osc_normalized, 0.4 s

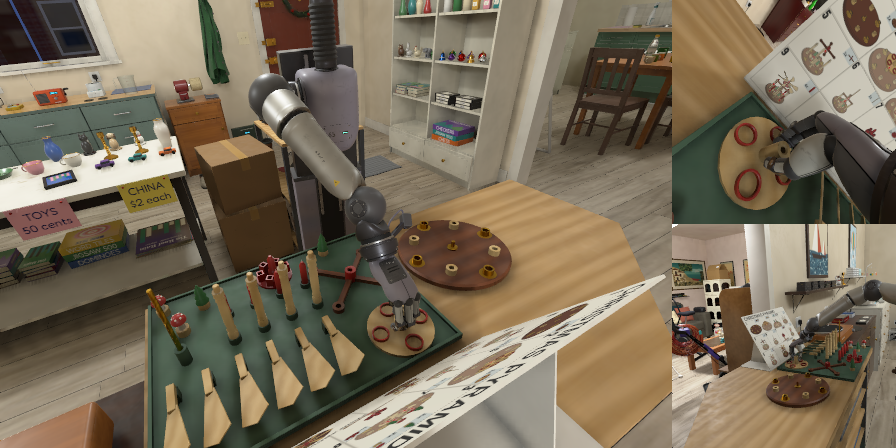R 667 -36 41, 0 0 -100, 98 18 0, 17, tips 13 22 105, 18 53 106, 3 51 106, -10 51 102. Base. Camera 1015 -211 485, -82 17 -54, 25 97 -7

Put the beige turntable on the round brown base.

[-0.015, 0.023, 0.131, 0.000, 0.004, 0.028, 0.98, 0.011, 0.056, -0.011, 0.001, -0.036, -0.010, 0.000, 0.011, -0.003, 0.000, -0.009, 0.000, 0.000, 0.000, 0.000]
